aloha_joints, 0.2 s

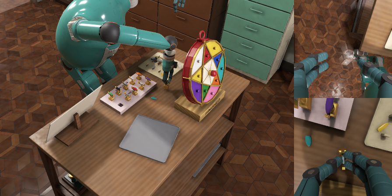R joints 139 54 -115 91 -63 67 135, 554 -129 60, 0 0 -100, -15 99 0, 0, tips 0 -9 145, 12 9 147, -12 9 147. L joints 110 115 -57 121 -62 102 -50, 363 379 210, 1 -1 -100, 1 -100 1, 60, tips 0 39 145, 12 -38 146, -12 -38 146. Torso joints 366. Base. Camera 1063 -1255 1090, -35 64 -68, 87 50 2
[1.928, 2.004, -1.002, 2.119, -1.080, 1.776, -0.881, 0.47, 0.000, 0.039, 0.145, 0.012, -0.038, 0.146, -0.012, -0.038, 0.146, 2.434, 0.949, -2.006, 1.594, -1.096, 1.161, 2.360, 0.00, 0.000, -0.009, 0.145, 0.012, 0.009, 0.147, -0.012, 0.009, 0.147, 0.366, 0.000, 0.000, 0.000]

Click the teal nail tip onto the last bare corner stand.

[1.932, 2.003, -0.998, 2.119, -1.077, 1.782, -0.878, 0.48, 0.000, 0.039, 0.145, 0.012, -0.038, 0.146, -0.012, -0.039, 0.146, 2.519, 1.047, -2.044, 1.674, -1.070, 1.192, 2.373, 0.00, 0.000, -0.001, 0.141, 0.012, 0.002, 0.144, -0.012, 0.001, 0.144, 0.365, 0.000, 0.000, 0.000]
